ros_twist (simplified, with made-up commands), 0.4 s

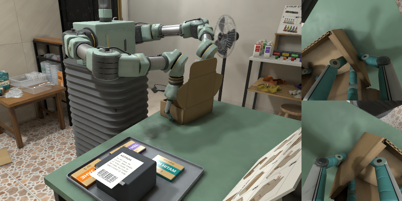R 504 -80 18, 1 3 -100, 13 99 3, 32, tips 0 -24 147, 21 12 147, -21 12 147. L 540 92 37, -1 -3 -100, 21 98 -3, 8, tips 0 24 144, 6 3 146, -4 3 147. Base. Camera 958 -859 454, -56 74 -38, 80 60 1

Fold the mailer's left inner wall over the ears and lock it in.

right_twist: {linear: {x: 0.001, y: 0.000, z: 0.029}, angular: {x: 0.00, y: 0.00, z: 0.00}}
right_gripper: {position: 0.032}
right_thumb: {thumb_x: 0.000, thumb_y: 0.000, thumb_z: 0.000}
right_index: {index_x: 0.000, index_y: 0.000, index_z: 0.000}
right_middle: {middle_x: 0.000, middle_y: 0.000, middle_z: 0.000}
left_twist: {linear: {x: 0.001, y: 0.001, z: -0.003}, angular: {x: 0.00, y: 0.00, z: 0.00}}
left_gripper: {position: 0.021}
left_thumb: {thumb_x: 0.000, thumb_y: 0.000, thumb_z: 0.000}
left_index: {index_x: 0.000, index_y: 0.000, index_z: 0.000}
left_middle: {middle_x: 0.000, middle_y: 0.000, middle_z: 0.000}
cmd_vel: {linear: {x: 0.000, y: 0.000}, angular: {z: 0.000}}
